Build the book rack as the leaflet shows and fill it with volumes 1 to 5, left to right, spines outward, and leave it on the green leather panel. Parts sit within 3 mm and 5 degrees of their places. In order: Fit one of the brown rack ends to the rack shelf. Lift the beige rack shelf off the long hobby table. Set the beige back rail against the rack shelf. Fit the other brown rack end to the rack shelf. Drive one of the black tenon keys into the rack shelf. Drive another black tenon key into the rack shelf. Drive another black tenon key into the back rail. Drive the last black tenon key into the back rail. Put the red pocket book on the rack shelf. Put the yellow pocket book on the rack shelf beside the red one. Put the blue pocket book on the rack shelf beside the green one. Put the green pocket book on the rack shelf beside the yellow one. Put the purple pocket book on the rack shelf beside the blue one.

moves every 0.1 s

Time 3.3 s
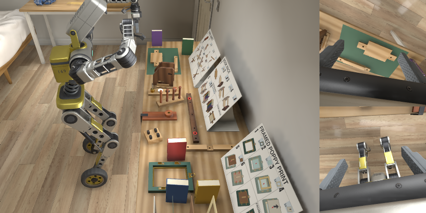C540 R455689595500600500519500402110e459646524 L457685698500600500481500598110e386636706

hold
hold
L499500503500501499500
L497500506500502499500
L494500511501504498500
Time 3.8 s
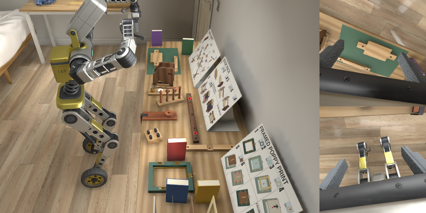C540 R455689595500600500519500402110e459646524 L457685699501600500482500598110e385637706

L492500515501505497500e486503505
L491501517501507496500e483504505
L489502520501509495500e480507507
L488505522501511495500e478511509
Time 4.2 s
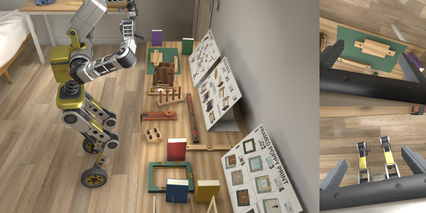C540 R455689595500600500519500402110e459646524 L453685706507600501492499600110e377639709

L487507522501513494500e477515510
L487510521501515494500e476519510
L487512519502517493500e476522510
L489515517502519493500e477526510
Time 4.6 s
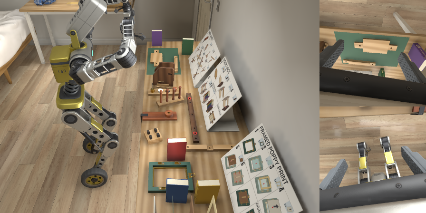C540 R455689595500600500519500402110e459646524 L447690716518598500517497598110e367647713

L493519512502522492500e480530510
L498522507503525491500e485534510
L503523500504528491500e488536509
L508523493505530490500e495539508
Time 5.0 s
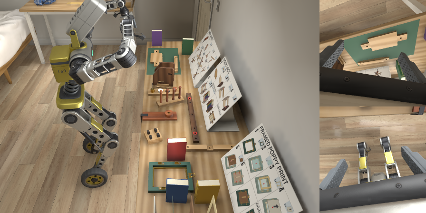C540 R455689595500600500519500402110e459646524 L446699718530595495552488585110e360662718

L515522486506533488500e500541507
L522520478508536487500e505540504
Re500501501 L527516469510537486500e514538503
L531511462511539484500e520537502
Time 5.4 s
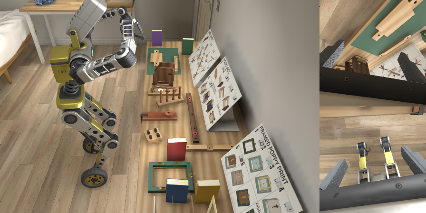C540 R455689595500600500519500402110e459646524 L456707707544589487583466545110e363679720

L536502454513541482500e528533500
L536497448516541481500e533528498
L535492443518540481500e535522497
L531491441519538482500e540517494
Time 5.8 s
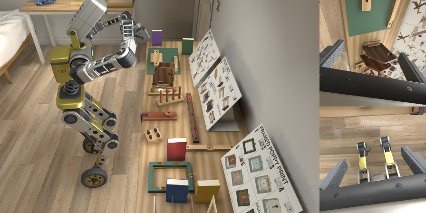C540 R455689595500600500519500402110e459647524 L471705685556580477578440483110e376691719

L527491441520536484500e544512491
L522493443522533487500e545507489
L518494446523530489500e545502487
L515494449524528490500e544497485
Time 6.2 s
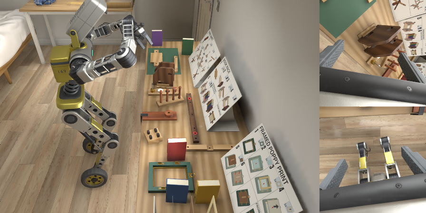C540 R455689595500600500519500402110e459646524 L480702661558577475546443432110e396695715

L512492452524526490500e542492483
L509490455524523490500e538488483
L506490460523521489500e533486483
L504490464521519490500e529485483
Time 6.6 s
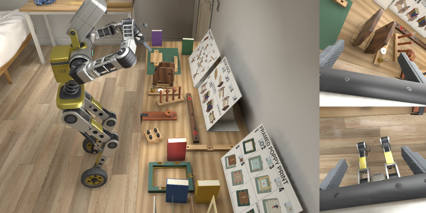C540 R455689595500600500519500402110e459646524 L484699643563576482511469406110e412690707

L503490469519516491500e525486484
L502490474517513492500e521486485
L501492479515511493500e516488488
L500494484512509494500e512487489
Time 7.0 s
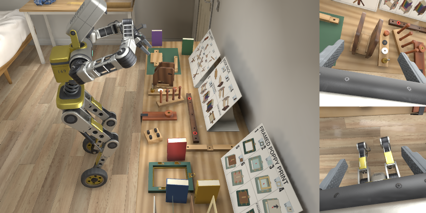C540 R455689595500600500519500402110e459646524 L484695632568572488490493401110e422684701

L500496488509506496500
L500497493505504498500
L500498497502502499500
hold
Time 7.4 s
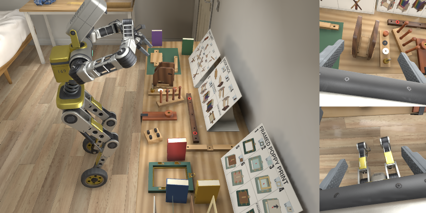C540 R455689595500600500519500402110e459646524 L484694629570571490485500401110e424681699

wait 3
R499501500500501501500
R496501500501503503500
R494502500501506506500
R491503501501508508500e500501497
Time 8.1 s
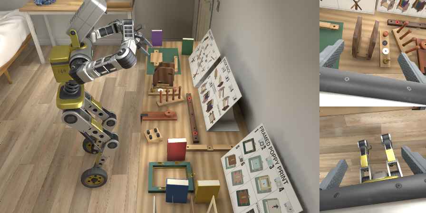C540 R454689595497600501516501401110e459647524 L484694629570571490485500401110e424681699

R489504501502510510500e499501495
R487503501502512512500e500503494
R485502502502515514500e501505494 L500500499
R483501503501517517500e501505494
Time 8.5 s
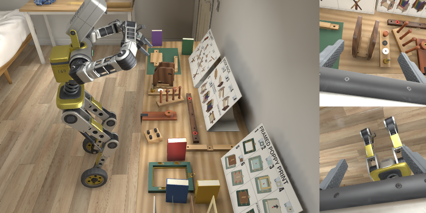C540 R449690596482598505500505400110e459648521 L484694629570571490486500401110e424681699

R481500504500519520500e500505492
R480498505500522522500e500506491
R480494507499524524500e500507490
R481490508497526527500e500508490
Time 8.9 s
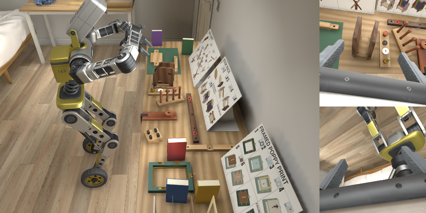C540 R440690598453587517464499407110e459651518 L484694629570571490486500401110e424681698

R483486510495528530500e500509489
R486482511493530532500e500509488
R491479513491531535500e499509487
R497475514489531539500e499510487
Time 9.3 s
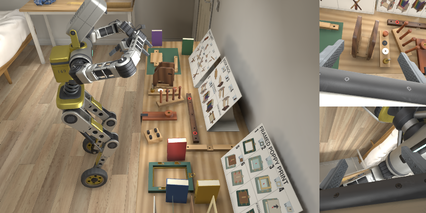C540 R434682603429561536436466431110e459654513 L484694629570571490485500401110e424681698

R505472515488531542500e498511486
R513470516486531545500e498511486
R523469515484530549500e497511485
R533470514483529553500e496511484
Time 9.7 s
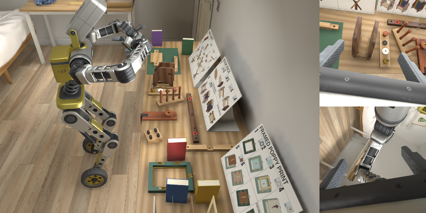C540 R439670609424521562454416471110e458658507 L484694629570571490486500401110e424681698

R544474511483528557500e495512483
R554479507484526560500e495512484
R564486502485523563500e494513483
R571495497487522565500e494513485
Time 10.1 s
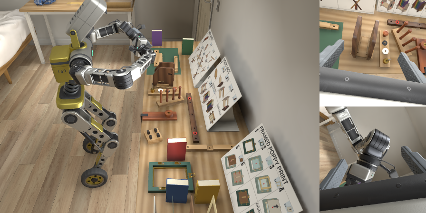C540 R461661612453483587532405499110e456663500 L484694629570571490486500401110e424681699

R573501496492523559500e494510487
R561499504497526534500e497504494
R541493515497526503500e501499502
R522490522493524482500e504496508
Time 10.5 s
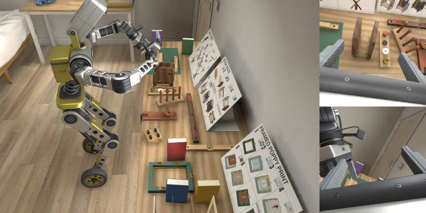C540 R487660614499475597573433484110e455666497 L484694629570571490486500401110e424681698

R512490523489521475500e504495508
R506493521486518474500e504495508
R502498518483515475500e504495509
R501503513480512477500e502494508
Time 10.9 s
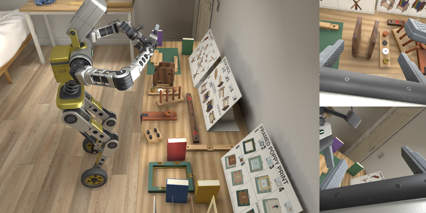C540 R491658623519490598539410484110e457663501 L484694629570571490486500401110e424681698

R507512503476512481500e500492504
R519526487472514490500e496490498
R531537469470516499500e492488492
R533541455470517505500
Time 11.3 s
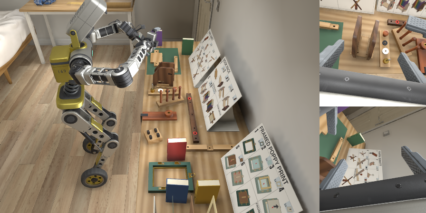C540 R498668618538524590524404515110e455659500 L484694629570571490486500401110e424681698

R526541447470515508500
R516538444471512510500
R506534444473509511500e487488489
R498530445475507512500e487487490
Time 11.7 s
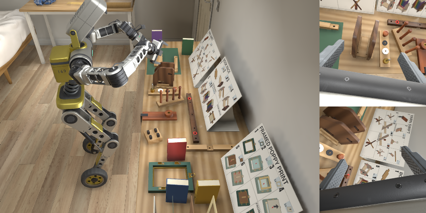C540 R505682598546558567539419543110e450655495 L484694629570571490486500401110e424681699

R491525446476505513500e487490489
R485521449478502515500e489492491
R480517452481500515500e489493491
R477512456483499515500e489494491
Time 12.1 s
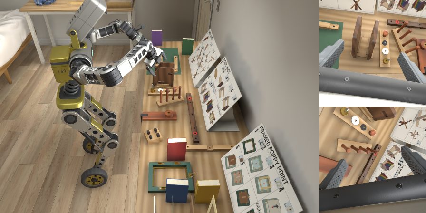C540 R499693574533586539556449565110e445651490 L484694629570571490485500401110e424681699

R475509460485498515500e490495493
R474505464487497515500e491496494
R475502468489496514500e492496494
R476500471491496513500e493498494
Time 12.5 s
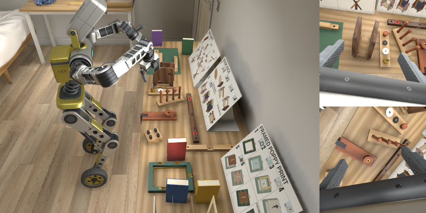C540 R490695559514596524561473574110e440650487 L484694629570571490486500401110e424681698

R477499475493496512500e493498495
R479498479494496511500e494498496
R481497483495496510500e495497497
R484497486496496509500e496497498
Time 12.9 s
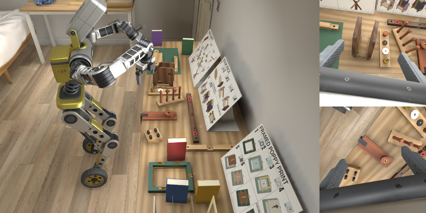C540 R480694549496599514559491580110e438649485 L484694629570571490485500401110e424681698

R487497488497497507500
R491498491498498505500
R494498494499499503500
R497499497499499502500
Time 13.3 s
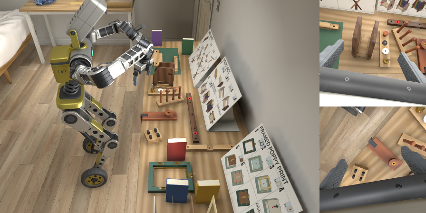C540 R475693545487599510556499583110e436649484 L484694629570571490486500401110e424681698

hold
hold
R500500500 L506504503500500500460
L513510505500500500460
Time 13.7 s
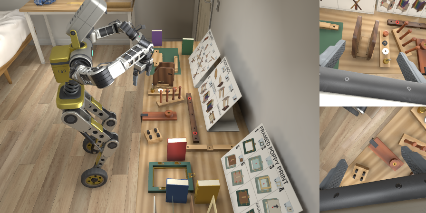C540 R475693544485598510556500583110e437649484 L485694630570571489485500401090e424682699

L521517509500500500460
L528521511500500500476
L534525513
L537527513
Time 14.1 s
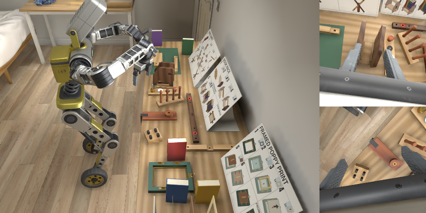C540 R475693544485598510556500583110e437649484 L497703634570571490486500401046e423686699

L535526513
L531522512
L523517509
L515511506
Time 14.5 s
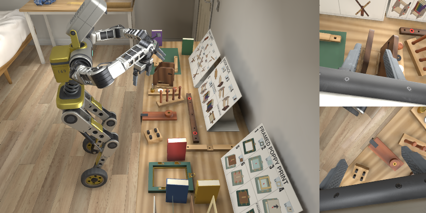C540 R475693544485598510556500583110e437649484 L510712639570571490486500401046e425691697

L507506503
hold
hold
L500499500
L500499500501500500500
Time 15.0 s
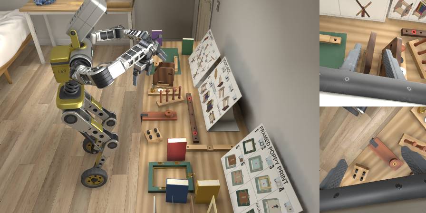C540 R475693544485598510556500583110e437649484 L511714640570571490486500401046e425691697

hold
L500504500
L500511500
L500519500
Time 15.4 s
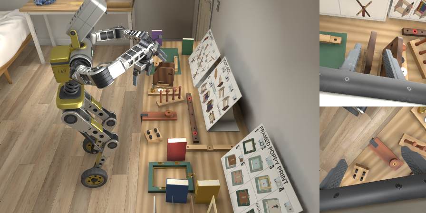C540 R475693544485598510556500583110e437649484 L511715640570571490485501401046e425692696

L500524500
L500525501
L500524501
L500524500
